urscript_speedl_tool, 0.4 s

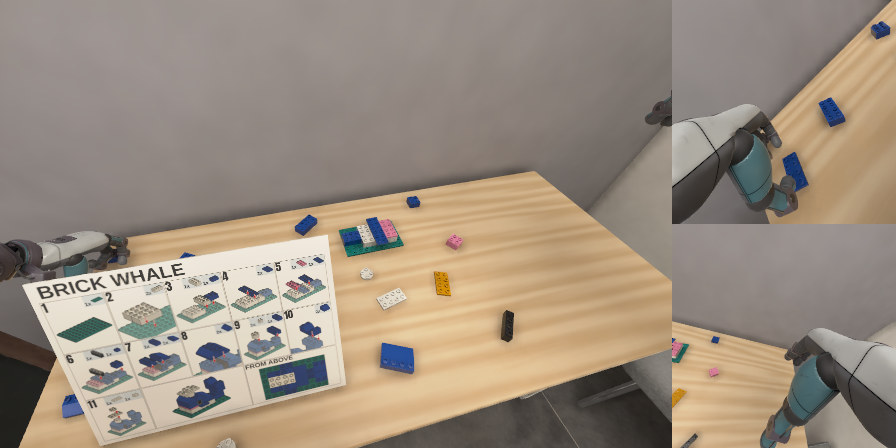R 485 190 344, 0 100 0, 19 0 98, 119, tips 21 -14 152, 30 130 154, 6 130 155. L -523 557 367, 0 100 1, -10 1 -99, 34, tips 23 -20 139, 23 -96 141, 9 -54 93. Base. Head 11 46. Camera 595, 0 72 69, 100 0 0

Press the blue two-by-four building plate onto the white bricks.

speedl(in_tool([0.000, 0.000, 0.000, 0.00, 0.00, 0.00]), a=5) # right
rq_move(0) # right
set_thumb([0.000, 0.000, 0.000]) # right
set_index([0.000, 0.000, 0.000]) # right
set_middle([0.000, 0.000, 0.000]) # right
speedl(in_tool([0.002, 0.013, 0.052, -0.02, -0.02, 0.00]), a=5) # left
rq_move(182) # left
set_thumb([0.000, 0.000, 0.000]) # left
set_index([0.000, 0.000, 0.000]) # left
set_middle([0.000, 0.000, 0.000]) # left
set_base([0.000, 0.000, 0.000])
set_head([0.00, 0.00])
